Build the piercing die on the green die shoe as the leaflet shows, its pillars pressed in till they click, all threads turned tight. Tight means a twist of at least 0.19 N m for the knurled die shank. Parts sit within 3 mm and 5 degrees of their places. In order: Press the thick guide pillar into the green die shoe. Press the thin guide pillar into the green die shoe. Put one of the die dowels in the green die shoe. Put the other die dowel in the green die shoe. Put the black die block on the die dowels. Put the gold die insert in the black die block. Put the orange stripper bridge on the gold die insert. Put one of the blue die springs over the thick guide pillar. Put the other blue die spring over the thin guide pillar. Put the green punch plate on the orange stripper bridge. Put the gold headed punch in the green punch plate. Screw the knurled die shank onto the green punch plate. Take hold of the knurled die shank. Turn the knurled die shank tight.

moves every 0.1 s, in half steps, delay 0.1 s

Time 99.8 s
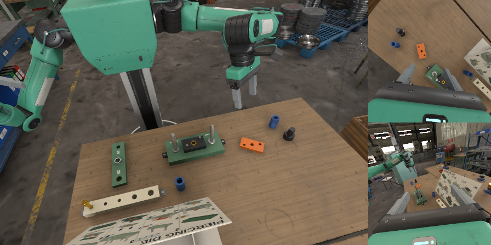C548 R382572342597516482482498402110e309642398 L549612367519597483435500424076e581584455

L547574503500470500500e503508519
L541576503500476500500
L532578503500480500500
L526576503500484500500
L520576504500486500500
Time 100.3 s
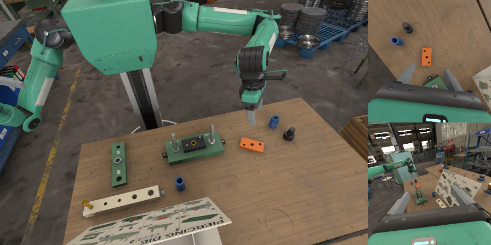C548 R382572342597516482482498402110e309642397 L559633367522597489453500412076e582587460

L516574502500490500500
L512572501500492500500
L510572503500494500500
L508572502498494499500
L506568502498496499500
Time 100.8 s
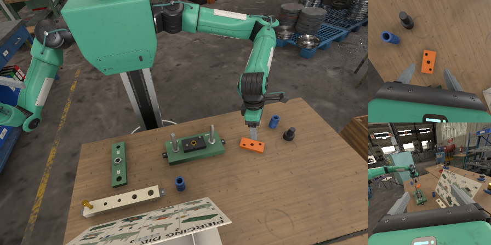C548 R382573342597516482482498402110e309642397 L563653367523597491460500408076e581593461

L501564502
L499552502
L499538502500500500500
L499522502
L499512502
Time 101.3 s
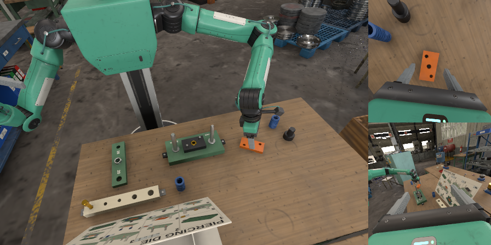C548 R382573342597516482482498402110e309642397 L563666367523597491461500408076e580597460

L499506502
hold
hold
hold
L499506502
L499518502
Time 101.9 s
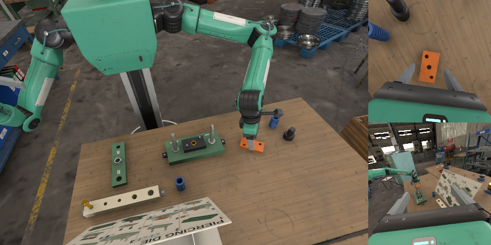C548 R382573342597516482482498402110e309642397 L563668367523597491461500408076e580597460

L499530502
L499534502498500499500
L499530502
L499520502
hold
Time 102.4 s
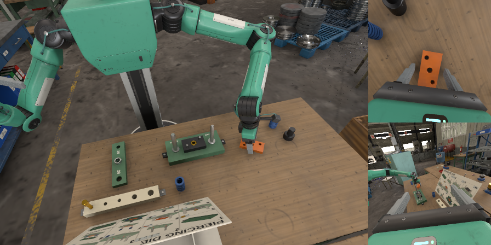C548 R382572342597516482482498402110e309642397 L563675367523597490461500408076e579600459

hold
hold
L499498502500498500460
L499498502500500500460
L498498501500500500460
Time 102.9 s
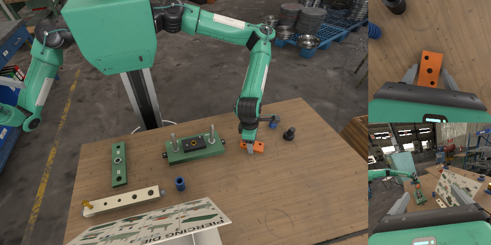C548 R382573342597516482482498402110e309642397 L563675367523597490461500408050e579600459

L498498501500500500490
L499490502500500500490
L499474502500500500490e502486494
L498448499498502499500
L494424500498504499500
L487404503500510500500
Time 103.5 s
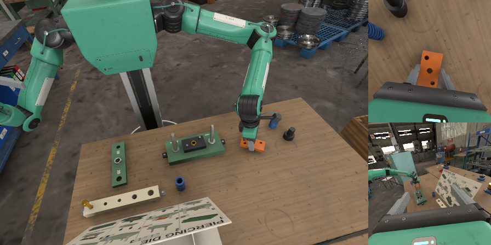C548 R382573342597516482482499402110e309642398 L563669367523597490460499408050e580596460

L481392501500520500500
L473400499500528500500
L469418498500534500500
L467438499500538500500
L465454498500538500500
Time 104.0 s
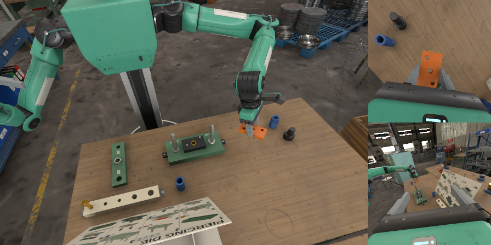C548 R382573342597516482482498402110e309642398 L557645367520597485440500420050e582590462

L465468500500538500500
L465476500500538500500
L465482500500538500500
L465486500500538500500
L465488500500538500500
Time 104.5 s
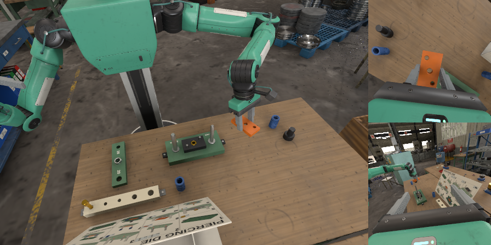C548 R382572342597516482482498402110e309642398 L548639366513597480416500446050e582589462

L465490500500536500500
L465490500498538499500
L465490500498538499500e500496494
L466490501500538500500e499494489
L465490500500538500500
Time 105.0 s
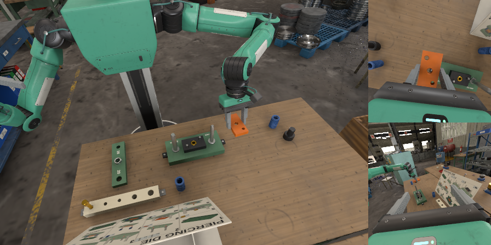C548 R382572342597516482482498402110e309642398 L539638366505597476402501481050e582589460

L464492502499538502500
L464490502499536502500
L466490503500536500500
L466488503500538500500
L466490503500538500500
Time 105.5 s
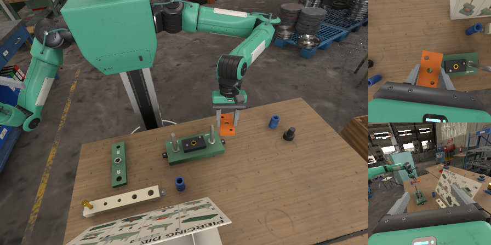C548 R382573342597516482482498402110e309642398 L530636366497597476401500513050e581589458

L464490502500538500500
L464490502500538500500
L466490503500538500500
L466490503500538500500
L463490504500538500500
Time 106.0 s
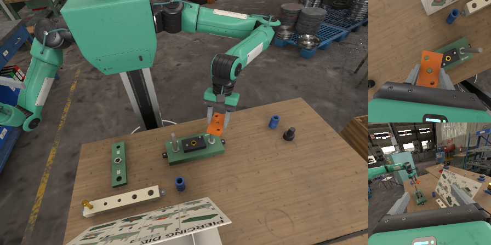C548 R382573342597516482482498402110e309642398 L520635366488597479413500549050e580590453

L466490503500538500500
L466490503499538502500
L466490503499536502500
L465492505500536500500e493496473
L465494505500538500500e493498473
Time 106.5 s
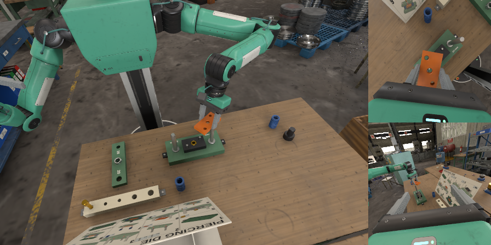C548 R382573342597516482482498402110e309642398 L511634366482597485435500576050e579591448

L468498503500538500500
L468510503500538500500
L468520503500538500500
L470536504500536500500
L472552504499530502500
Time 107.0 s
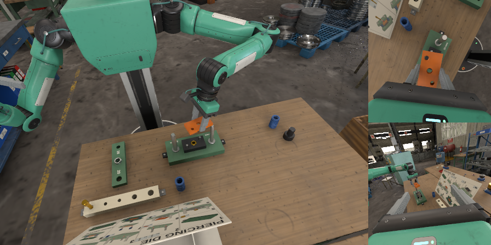C548 R382573342597516482482498402110e309642397 L504637366478597491462500593050e576594441

L480564505499524502500
L486566504498516499500
L493556502498508499500
L497542503
L499524504
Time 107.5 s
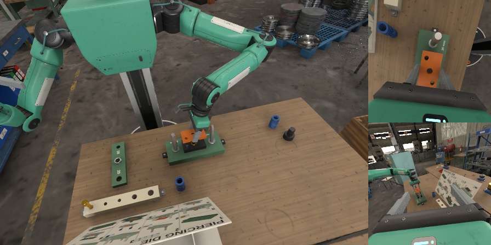C548 R382573342597516482482499402110e309642397 L499655367477597495478500598050e574601440

L499506502
hold
hold
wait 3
L501506504501500498500
L501516504
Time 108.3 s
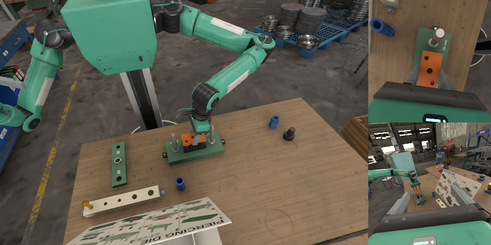C548 R382573342597516482482499402110e309642397 L499657367477597494478500598050e573602440

L501522504
L501520502498500499500
L499516502
L499512502
L499506502
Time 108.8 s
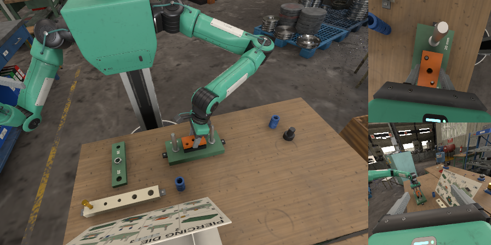C548 R382573342597516482482498402110e309642397 L500663367478597494478501598050e573604441

hold
hold
L499500502500500500512
hold
hold
hold
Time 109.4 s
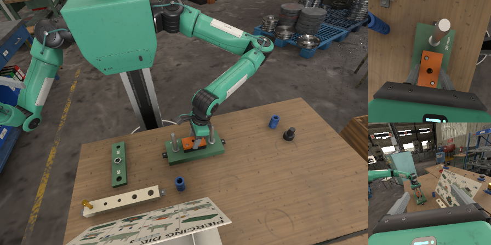C548 R382573342597516482482498402110e309642397 L500663367477597494478501598050e573604441

hold
hold
hold
hold
L501488502
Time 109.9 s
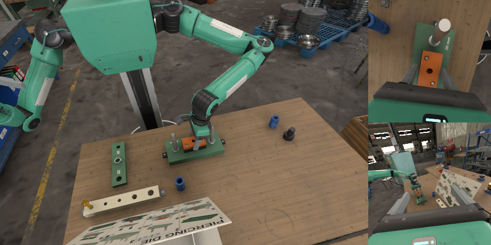C548 R381573342597516482482499402110e309642397 L500664367478597494478501598062e573604441

L501474502
L498454499500498500500
L496434493500492500500
L491434479500482500500e496478476
L486454463499472502500e490488468
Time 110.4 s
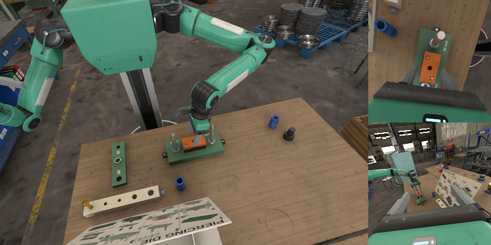C548 R381572342597516482482498402110e309642398 L498650364478597492469501595062e573600438

L482476453499464504500e483500464
L481486449499462504500
L483490451497462503500
L483494451497462503500
L483494451497460503500
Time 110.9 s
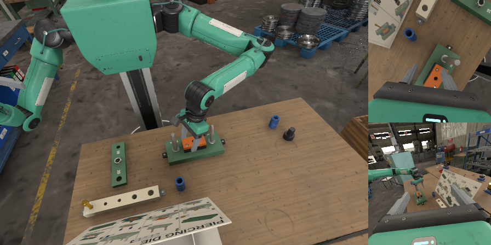C548 R381573342597516482482499402110e309642398 L494647350479596483438500578062e568601429

L483494451497460503500
L483494451498462501500
L485494450498462501500
L485494450496462501500
L484494452495460503500
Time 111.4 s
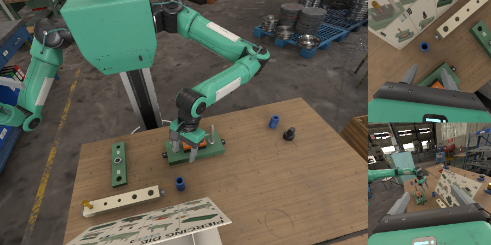C548 R381573342597516482482499402110e309642398 L489646336485595474414500552062e562604420

L484498452495460503500
L484504452496462501500
L486514454496464501500
L488528461496468501500
L493534473498476499500
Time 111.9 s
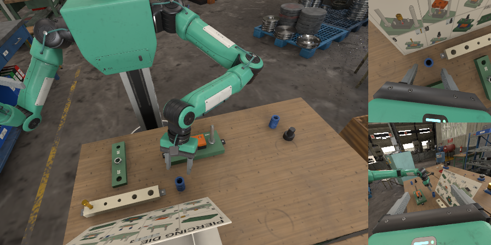C548 R381573342597516482482499402110e309642398 L485651324493594467402500521062e553607411

L495530488498488499500
L499520498
L501512502
L502504501500498500500
hold
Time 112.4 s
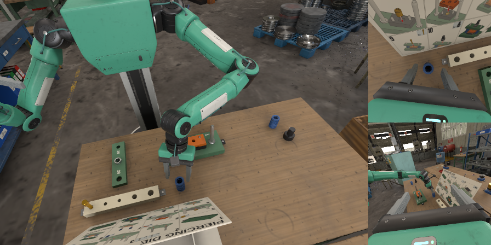C548 R381573342597516482482498402110e309642398 L485655323494594467402500518062e551610410

hold
hold
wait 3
L501500502
L503500503
hold
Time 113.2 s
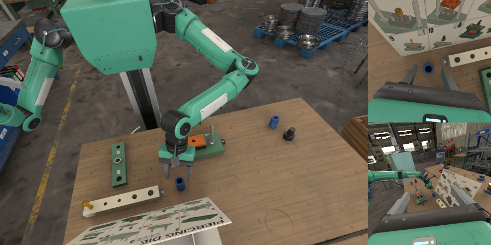C548 R381573342597516482482499402110e309642398 L486655323494594467402500517062e551610411

hold
hold
L501510502498500499497
L501526502498500499497
L501540502
L501544502498500501500
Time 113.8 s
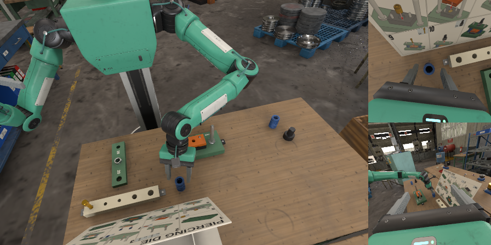C548 R381573342597516482482499402110e309642398 L486659323495594466402501517059e551612411

L501538502
L501526502
L501514502
hold
hold
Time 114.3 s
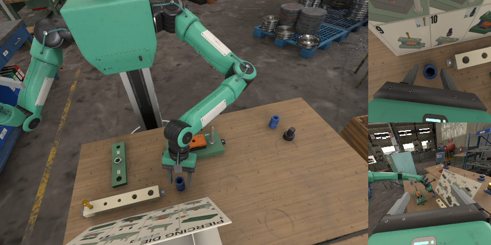C548 R381573342597516482482499402110e309642398 L486667323494594465402500517059e550615413

hold
L499498502500500500460
L499498502500500500460
L499498502500500500460
L501498502500500500467
hold
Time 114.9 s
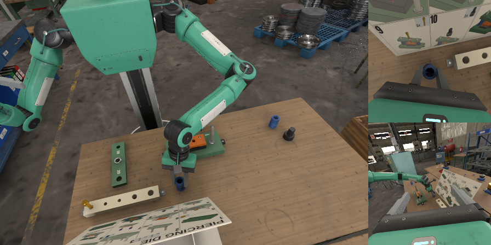C548 R381573342597516482482499402110e309642398 L486667323494594466402500517033e550615413

hold
L501488502
L501472502
L501448504
L499424512
L497408524
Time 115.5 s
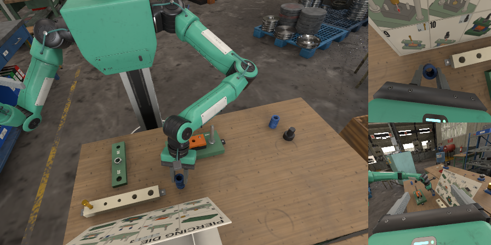C548 R381573342597516482482499402110e309642398 L486657324494594465401500517033e552611412

L495400538e519456497
L492406556500498500500
L491416576
L488434592502498499500
L488450601502496499500
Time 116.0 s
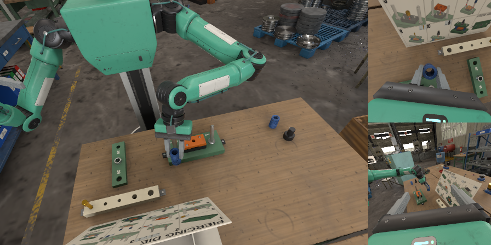C548 R381573342597516482482499402110e309642398 L483635340495594465401500516033e559602415

L488466601
L488476592502498501500
L489486574502498501500
L494500550
L496508530
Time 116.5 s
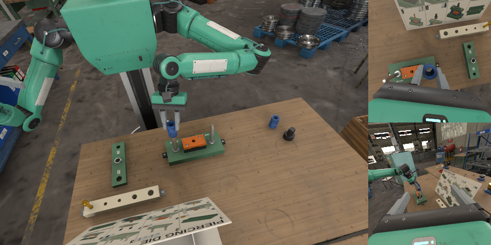C548 R381573342597516482482498402110e309642398 L481629360496594466401501514033e563601421

hold
hold
hold
hold
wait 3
L499508502
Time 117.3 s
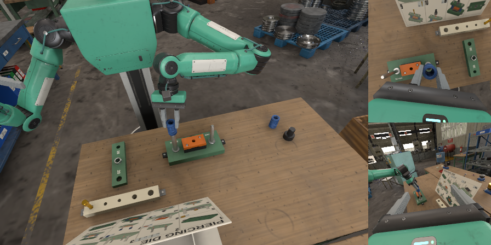C548 R381573342597516482482499402110e309642398 L481630362496594466401500514033e563601421

L499516502499500502500
L499520504
L501522504
L499526502
L499534502
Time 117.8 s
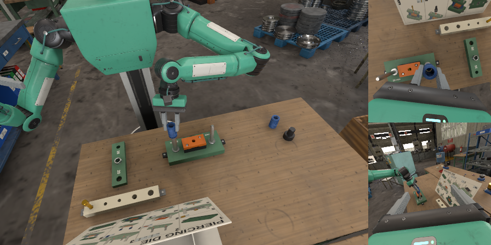C548 R381573342597516482482498402110e309642398 L480637362495594466401500514033e563604423

L501544502
L501552502
L499554502e499518510
L499554502
L501550502
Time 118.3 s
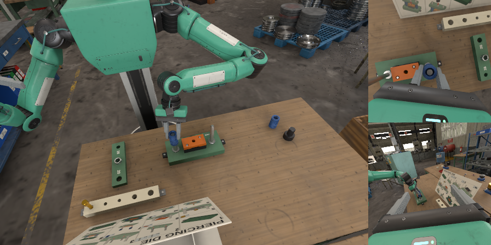C548 R381573342597516482482498402110e309642398 L480652362495594466401500514033e563610426

L499544502
L499534502
L499522502
hold
L499500502
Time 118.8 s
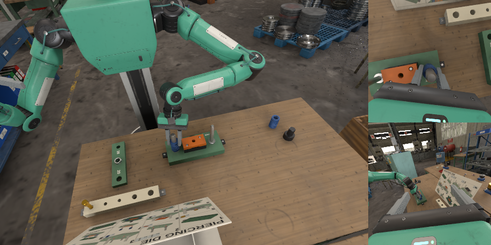C548 R381573342597516482482498402110e309642398 L480659362495594466401500514033e563613428

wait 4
L500498500
hold
hold
L500500500500498500527
hold
hold
hold
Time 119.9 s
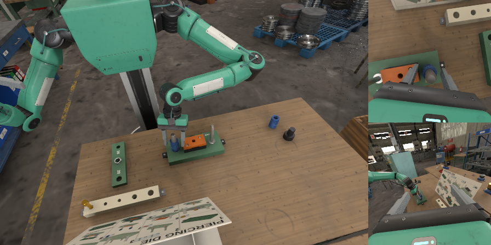C548 R381573342597516482482499402110e309642398 L480659361495594466401500513060e563614428

L501490502
L501474502
L501452502
L503430503
L510412503
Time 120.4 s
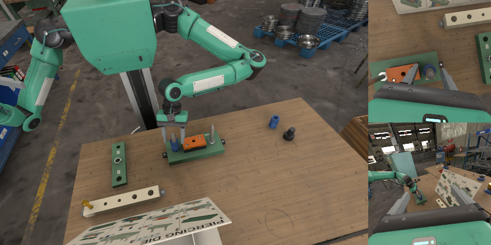C548 R381573342597516482482499402110e309642398 L481647362495594466401500513060e563610426

L520400502500496500500
L533398501500494500500e519446497
L548404501500490500500e524444509
L568420501500486500500
L587440500500484500500
